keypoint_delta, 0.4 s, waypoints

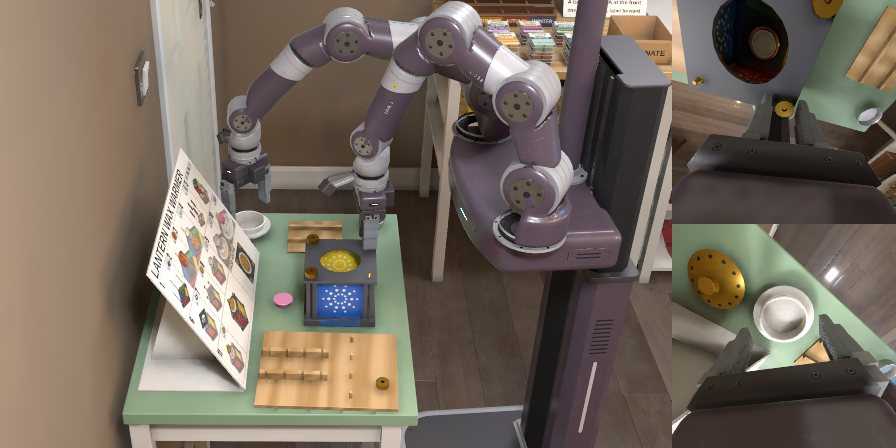R -180 1144 1755, 0 100 0, 68 0 73, 92. L 79 1083 1550, 1 100 -1, -13 1 99, 34. Base. Camera 1213, 1 56 83, 100 -1 0

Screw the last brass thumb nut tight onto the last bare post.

R500500500 L503474464487500502512500499 B500500500
